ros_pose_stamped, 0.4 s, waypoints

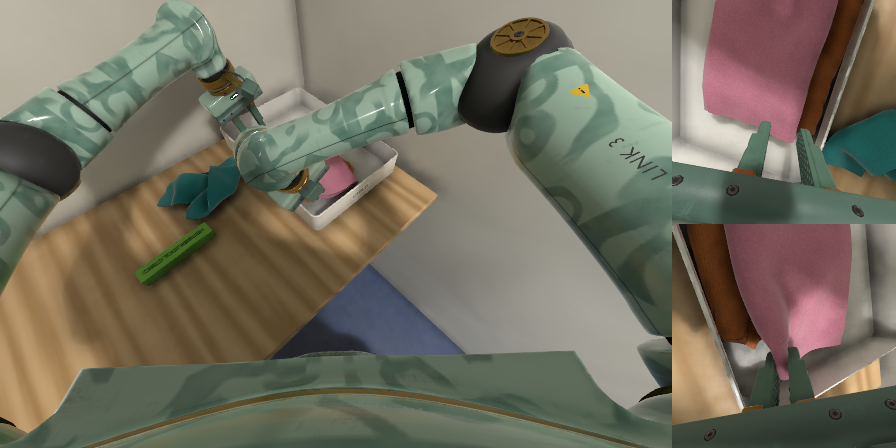R 496 31 56, 39 -28 -88, 58 -66 47, 11. L 651 176 100, 12 -21 -97, -64 73 -24, 30. Base. Camera 163 -2 484, 50 -2 -87, -3 -100 0
right_pose: {position: {x: 0.4964, y: 0.0310, z: 0.0561}, orientation: {x: 0.902, y: 0.353, z: 0.135, w: 0.209}}
right_gripper: {position: 0.0106}
left_pose: {position: {x: 0.6512, y: 0.1757, z: 0.1005}, orientation: {x: -0.347, y: 0.930, z: -0.122, w: 0.017}}
left_gripper: {position: 0.0300}
base: {forward: 0.0000, left: 0.0000, turn_left: 0.000}

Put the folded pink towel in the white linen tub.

right_pose: {position: {x: 0.4948, y: 0.0303, z: 0.0369}, orientation: {x: 0.902, y: 0.353, z: 0.135, w: 0.210}}
right_gripper: {position: 0.0057}
left_pose: {position: {x: 0.6511, y: 0.1756, z: 0.1005}, orientation: {x: -0.347, y: 0.930, z: -0.122, w: 0.017}}
base: {forward: 0.0000, left: 0.0000, turn_left: -0.001}
